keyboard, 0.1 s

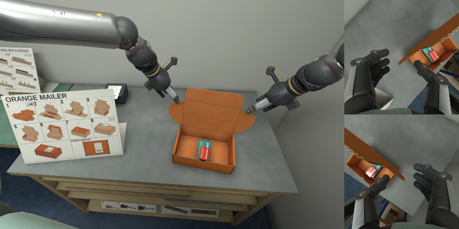R 319 443 449, -27 90 35, 85 5 52, 54, tips 0 -37 145, 23 35 146, 0 35 146, -23 36 146. L -5 444 517, 39 89 22, 56 -4 -83, 55, tips 0 37 145, 23 -36 146, 0 -35 146, -23 -35 146. Base. Camera 687, 0 73 68, 100 0 0

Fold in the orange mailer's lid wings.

R> a4 f3 L> d4 f4 s1 x1
